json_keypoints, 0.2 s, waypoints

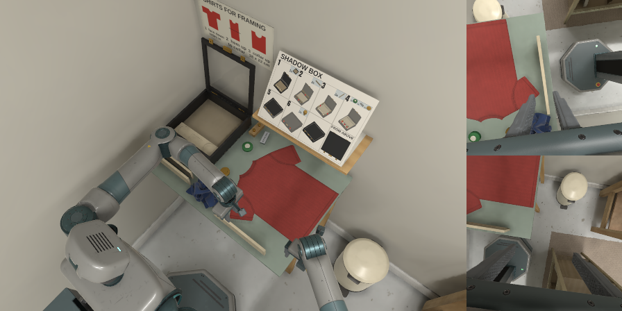R 480 -378 279, 0 0 -100, 1 -100 0, 128. L 473 -30 233, 0 0 -100, -100 -1 0, 40. Base. Camera 189 -434 1565, 33 38 -87, 64 -76 -9
{"right": {"points": [479.9, -378.0, 398.7, 478.6, -304.2, 278.6, 480.4, -452.2, 278.8]}, "left": {"points": [473.4, -30.5, 352.8, 443.4, -30.3, 232.8, 503.4, -29.5, 232.8]}, "base": [0.0, 0.0, 0.000]}

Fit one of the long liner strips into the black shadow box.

{"right": {"points": [480.7, -377.4, 398.3, 479.9, -303.3, 278.4, 481.5, -451.3, 278.2]}, "left": {"points": [471.9, -43.8, 312.8, 442.3, -44.5, 192.7, 502.2, -43.5, 192.8]}, "base": [0.1, -0.3, 0.000]}
